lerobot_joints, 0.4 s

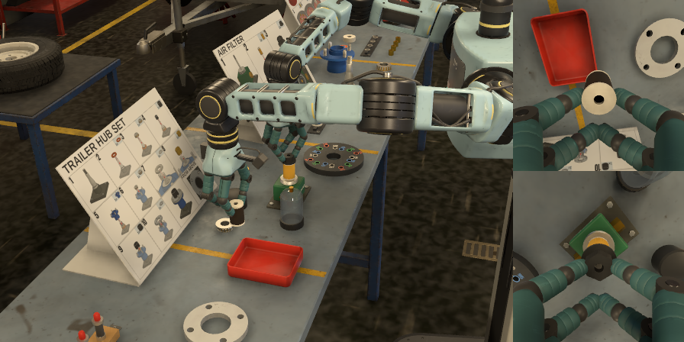R joints 105 15 -113 83 108 -73 25, 501 -33 123, 0 0 -100, 80 60 0, 18, tips 19 -16 130, 19 18 131, -19 6 127, -19 -5 127. L joints 115 40 -124 67 -66 82 89, 578 313 191, 0 0 -100, 36 93 0, 22, tips 18 19 131, 19 -19 130, -19 -5 125, -19 5 125. Torso joints 724. Base. Camera 340 1418 904, 14 -86 -50, -99 -14 -4
{"right_j1.pos": 105.3, "right_j2.pos": 14.8, "right_j3.pos": -113.3, "right_j4.pos": 82.5, "right_j5.pos": 107.6, "right_j6.pos": -73.3, "right_j7.pos": 25.3, "right_grip.pos": 16, "right_thumb_x.pos": 18.7, "right_thumb_y.pos": -16.2, "right_thumb_z.pos": 129.9, "right_index_x.pos": 18.6, "right_index_y.pos": 17.6, "right_index_z.pos": 130.8, "right_middle_x.pos": -18.6, "right_middle_y.pos": 5.7, "right_middle_z.pos": 126.9, "right_ring_x.pos": -18.6, "right_ring_y.pos": -4.8, "right_ring_z.pos": 126.8, "left_j1.pos": 115.0, "left_j2.pos": 39.7, "left_j3.pos": -123.8, "left_j4.pos": 67.4, "left_j5.pos": -65.8, "left_j6.pos": 82.2, "left_j7.pos": 89.1, "left_grip.pos": 20, "left_thumb_x.pos": 18.4, "left_thumb_y.pos": 19.2, "left_thumb_z.pos": 130.6, "left_index_x.pos": 18.6, "left_index_y.pos": -19.1, "left_index_z.pos": 130.3, "left_middle_x.pos": -18.6, "left_middle_y.pos": -5.0, "left_middle_z.pos": 125.4, "left_ring_x.pos": -18.6, "left_ring_y.pos": 5.2, "left_ring_z.pos": 125.2, "t1.pos": 724.2, "forward.pos": 0.0, "left.pos": 0.0, "turn_left.pos": 0.0}

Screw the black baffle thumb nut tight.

{"right_j1.pos": 110.7, "right_j2.pos": 14.9, "right_j3.pos": -118.7, "right_j4.pos": 88.6, "right_j5.pos": 111.8, "right_j6.pos": -68.8, "right_j7.pos": 89.5, "right_grip.pos": 3, "right_thumb_x.pos": 18.8, "right_thumb_y.pos": 1.8, "right_thumb_z.pos": 122.9, "right_index_x.pos": 18.6, "right_index_y.pos": -12.6, "right_index_z.pos": 115.7, "right_middle_x.pos": -18.6, "right_middle_y.pos": -10.3, "right_middle_z.pos": 117.9, "right_ring_x.pos": -18.6, "right_ring_y.pos": 11.2, "right_ring_z.pos": 117.8, "left_j1.pos": 115.0, "left_j2.pos": 39.7, "left_j3.pos": -123.8, "left_j4.pos": 67.4, "left_j5.pos": -65.8, "left_j6.pos": 82.3, "left_j7.pos": 89.1, "left_grip.pos": 7, "left_thumb_x.pos": 18.4, "left_thumb_y.pos": -6.3, "left_thumb_z.pos": 118.9, "left_index_x.pos": 21.6, "left_index_y.pos": 16.9, "left_index_z.pos": 110.3, "left_middle_x.pos": -18.6, "left_middle_y.pos": 14.2, "left_middle_z.pos": 112.6, "left_ring_x.pos": -18.6, "left_ring_y.pos": -13.8, "left_ring_z.pos": 112.5, "t1.pos": 723.9, "forward.pos": -0.2, "left.pos": 0.0, "turn_left.pos": 0.0}
